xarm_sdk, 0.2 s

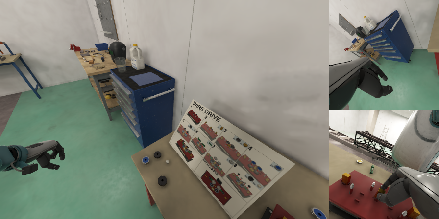R 72 -461 103, -36 -3 -93, -44 89 13, 1, tips 16 35 123, 17 57 125, 7 45 63. L 409 372 163, 0 -1 -100, -100 0 0, 9, tips 15 -29 125, 16 -64 126, 6 -43 74. Base. Camera 131 -10 600, 79 -9 -61, -11 -99 0
right.set_servo_cartesian([72.0, -461.5, 103.4, 171.8, -19.3, -151.0])
right.set_gripper_position(9)
right.move_thumb(15.6, 35.1, 123.3)
right.move_index(16.7, 57.0, 125.4)
right.move_middle(6.6, 45.2, 62.6)
left.set_servo_cartesian([409.4, 371.6, 163.0, 179.8, -0.3, -90.0])
left.set_gripper_position(82)
left.move_thumb(15.5, -29.5, 124.6)
left.move_index(15.5, -64.1, 125.6)
left.move_middle(6.1, -43.3, 74.1)
base.move(0.0, 0.0, 0.0)

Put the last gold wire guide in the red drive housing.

right.set_servo_cartesian([73.1, -461.8, 100.2, 168.9, -20.7, -150.1])
right.set_gripper_position(0)
right.move_thumb(16.2, 45.9, 120.1)
right.move_index(18.1, 46.4, 121.7)
right.move_middle(6.6, 45.3, 62.7)
left.set_servo_cartesian([409.1, 371.8, 163.1, 179.8, -0.4, -90.0])
left.move_thumb(15.6, -28.9, 124.6)
left.move_index(15.0, -63.4, 125.6)
left.move_middle(5.7, -43.5, 73.7)
base.move(-0.2, 0.0, 0.0)
